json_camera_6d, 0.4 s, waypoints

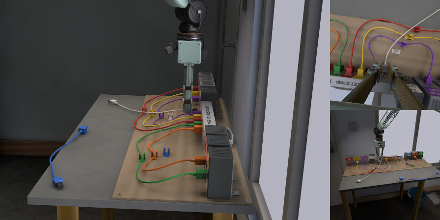R 81 -18 1765, -2 96 27, 4 -27 96, 21. Base. Camera 1330, 3 -96 -27
{"arm": {"position": [0.081, -0.018, 1.765], "rotation": [-0.999, -0.035, 0.034, 0.042, -0.267, 0.963], "gripper": 0.021}, "base": [0.000, 0.000, 0.000]}

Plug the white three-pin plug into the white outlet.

{"arm": {"position": [0.105, -0.017, 1.765], "rotation": [-0.999, -0.026, 0.036, 0.042, -0.264, 0.964], "gripper": 0.000}, "base": [0.000, 0.000, 0.000]}
